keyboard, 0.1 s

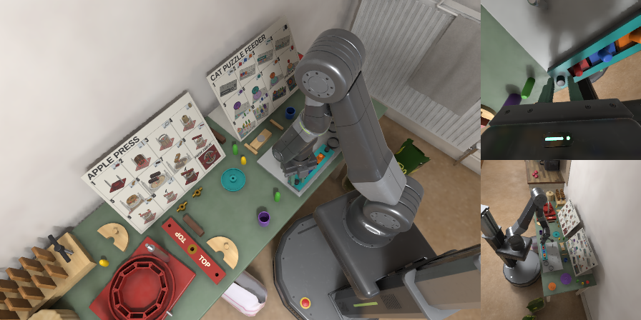R 170 1013 432, 6 98 -20, 96 0 29, 26. Base. Camera 1068, -3 89 45, 100 3 0

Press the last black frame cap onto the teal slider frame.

> z4
